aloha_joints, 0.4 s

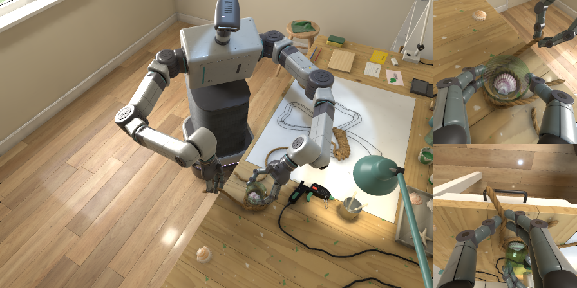R joints 103 40 -62 78 -103 95 74, 749 -192 47, 18 13 -97, -77 64 -6, 5, tips 0 -15 147, 12 7 148, -12 9 148. L joints 113 17 -91 51 -51 57 -149, 819 -63 62, 12 -72 -68, -99 -17 0, 66, tips 0 43 145, 12 -39 146, -12 -40 147. Torso joints 53. Camera 1262 -301 945, -62 14 -77, 26 96 -4
[1.973, 0.301, -1.597, 0.885, -0.891, 1.003, -2.607, 0.52, 0.000, 0.043, 0.145, 0.012, -0.039, 0.146, -0.012, -0.040, 0.147, 1.804, 0.689, -1.086, 1.368, -1.804, 1.651, 1.288, 0.04, 0.000, -0.015, 0.147, 0.012, 0.007, 0.148, -0.012, 0.009, 0.148, 0.053]

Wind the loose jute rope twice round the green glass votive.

[1.973, 0.302, -1.597, 0.886, -0.891, 1.003, -2.607, 0.40, 0.000, 0.026, 0.143, 0.012, -0.026, 0.145, -0.012, -0.026, 0.145, 1.798, 0.663, -1.089, 1.477, -1.850, 1.686, 1.728, 0.00, 0.000, -0.007, 0.144, 0.012, 0.001, 0.145, -0.012, 0.003, 0.146, 0.053]
